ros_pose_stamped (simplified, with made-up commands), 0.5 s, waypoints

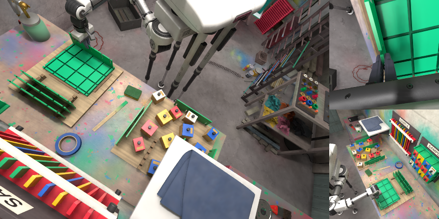R 577 -241 983, 0 -1 -100, 92 38 0, 5. Base. Camera 748 467 1753, -38 -16 -91, -78 59 22
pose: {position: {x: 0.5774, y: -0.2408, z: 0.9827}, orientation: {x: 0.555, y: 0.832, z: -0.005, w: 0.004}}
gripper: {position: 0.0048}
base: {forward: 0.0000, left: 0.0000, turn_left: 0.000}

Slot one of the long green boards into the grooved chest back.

pose: {position: {x: 0.5759, y: -0.2397, z: 0.9709}, orientation: {x: 0.554, y: 0.832, z: -0.010, w: 0.007}}
gripper: {position: 0.0000}
base: {forward: -0.0005, left: -0.0003, turn_left: 0.000}
